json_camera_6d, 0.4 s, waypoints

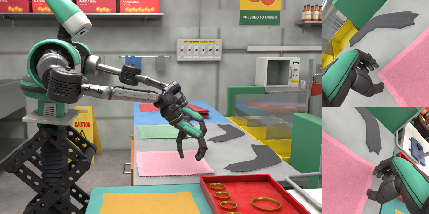R 103 171 1192, -5 99 15, 100 4 6, 40, tips 15 20 124, 20 74 125, 4 75 126, -13 75 121, -27 77 109. L 135 129 1426, -6 98 17, -99 -7 10, 40, tips 15 -19 124, 21 -74 125, 4 -75 126, -13 -75 121, -28 -77 109. Base. Camera 1240, 0 -99 -17
{"right": {"position": [0.103, 0.171, 1.192], "rotation": [-0.051, -0.155, 0.987, 0.997, 0.044, 0.059], "gripper": 0.040, "thumb": [0.015, 0.020, 0.124], "index": [0.020, 0.074, 0.125], "middle": [0.004, 0.075, 0.126], "ring": [-0.013, 0.075, 0.121], "little": [-0.027, 0.077, 0.109]}, "left": {"position": [0.135, 0.129, 1.426], "rotation": [-0.110, 0.161, -0.981, -0.992, -0.073, 0.099], "gripper": 0.040, "thumb": [0.015, -0.019, 0.124], "index": [0.021, -0.074, 0.125], "middle": [0.004, -0.075, 0.126], "ring": [-0.013, -0.075, 0.121], "little": [-0.028, -0.077, 0.109]}, "base": [0.000, 0.000, 0.000]}

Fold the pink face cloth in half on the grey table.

{"right": {"position": [0.173, 0.145, 1.199], "rotation": [-0.091, -0.150, 0.984, 0.994, 0.051, 0.100], "gripper": 0.040, "thumb": [0.015, 0.019, 0.124], "index": [0.021, 0.074, 0.125], "middle": [0.004, 0.075, 0.125], "ring": [-0.013, 0.075, 0.121], "little": [-0.027, 0.077, 0.109]}, "left": {"position": [0.149, 0.104, 1.423], "rotation": [-0.118, 0.161, -0.980, -0.991, -0.074, 0.108], "gripper": 0.040, "thumb": [0.015, -0.019, 0.124], "index": [0.021, -0.075, 0.125], "middle": [0.004, -0.074, 0.125], "ring": [-0.013, -0.075, 0.121], "little": [-0.027, -0.076, 0.110]}, "base": [0.000, 0.000, 0.000]}
